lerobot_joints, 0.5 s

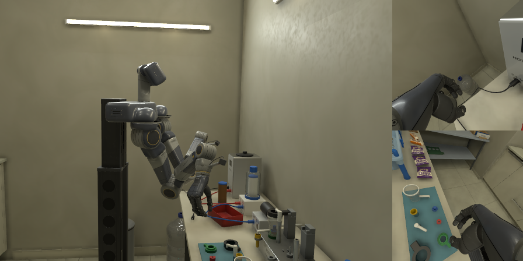R joints -45 34 65 120 -64 -115 80, 344 -331 178, 33 5 -94, -63 -73 -27, 23, tips 15 28 124, 24 66 126, 7 66 125, -10 40 66, -21 40 59. L joints -21 36 69 116 -55 -89 19, 321 477 175, 0 -1 -100, 4 -100 1, 24, tips 15 -27 125, 24 -66 125, 6 -66 125, -10 -40 66, -21 -39 59. Torso joints 594. Base. Camera 327 -1550 622, -2 99 -10, 100 3 2
{"right_j1.pos": -44.6, "right_j2.pos": 34.2, "right_j3.pos": 65.1, "right_j4.pos": 120.5, "right_j5.pos": -64.1, "right_j6.pos": -114.8, "right_j7.pos": 80.0, "right_grip.pos": 24, "right_thumb_x.pos": 15.1, "right_thumb_y.pos": 27.5, "right_thumb_z.pos": 124.1, "right_index_x.pos": 23.7, "right_index_y.pos": 65.8, "right_index_z.pos": 125.6, "right_middle_x.pos": 6.6, "right_middle_y.pos": 65.7, "right_middle_z.pos": 125.0, "right_ring_x.pos": -10.0, "right_ring_y.pos": 40.3, "right_ring_z.pos": 66.1, "right_little_x.pos": -21.1, "right_little_y.pos": 39.5, "right_little_z.pos": 59.3, "left_j1.pos": -20.5, "left_j2.pos": 36.3, "left_j3.pos": 68.8, "left_j4.pos": 115.7, "left_j5.pos": -54.7, "left_j6.pos": -88.6, "left_j7.pos": 19.5, "left_grip.pos": 25, "left_thumb_x.pos": 15.2, "left_thumb_y.pos": -27.0, "left_thumb_z.pos": 124.7, "left_index_x.pos": 23.6, "left_index_y.pos": -65.6, "left_index_z.pos": 125.3, "left_middle_x.pos": 6.4, "left_middle_y.pos": -66.0, "left_middle_z.pos": 125.0, "left_ring_x.pos": -9.9, "left_ring_y.pos": -40.0, "left_ring_z.pos": 65.9, "left_little_x.pos": -21.1, "left_little_y.pos": -39.4, "left_little_z.pos": 59.4, "t1.pos": 593.8, "forward.pos": 0.0, "left.pos": 0.0, "turn_left.pos": 0.0}

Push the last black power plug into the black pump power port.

{"right_j1.pos": -57.3, "right_j2.pos": 54.4, "right_j3.pos": 85.9, "right_j4.pos": 102.9, "right_j5.pos": -81.9, "right_j6.pos": -110.6, "right_j7.pos": 115.8, "right_grip.pos": 24, "right_thumb_x.pos": 15.1, "right_thumb_y.pos": 27.6, "right_thumb_z.pos": 124.1, "right_index_x.pos": 23.7, "right_index_y.pos": 65.9, "right_index_z.pos": 125.6, "right_middle_x.pos": 6.5, "right_middle_y.pos": 65.5, "right_middle_z.pos": 125.0, "right_ring_x.pos": -10.1, "right_ring_y.pos": 40.3, "right_ring_z.pos": 66.2, "right_little_x.pos": -20.8, "right_little_y.pos": 39.5, "right_little_z.pos": 59.3, "left_j1.pos": -20.5, "left_j2.pos": 36.3, "left_j3.pos": 68.8, "left_j4.pos": 115.7, "left_j5.pos": -54.7, "left_j6.pos": -88.6, "left_j7.pos": 19.5, "left_grip.pos": 25, "left_thumb_x.pos": 15.0, "left_thumb_y.pos": -26.8, "left_thumb_z.pos": 124.7, "left_index_x.pos": 23.6, "left_index_y.pos": -65.5, "left_index_z.pos": 125.3, "left_middle_x.pos": 6.4, "left_middle_y.pos": -65.9, "left_middle_z.pos": 125.0, "left_ring_x.pos": -9.9, "left_ring_y.pos": -40.8, "left_ring_z.pos": 65.8, "left_little_x.pos": -20.8, "left_little_y.pos": -39.4, "left_little_z.pos": 59.5, "t1.pos": 593.8, "forward.pos": 0.2, "left.pos": 0.0, "turn_left.pos": 0.0}
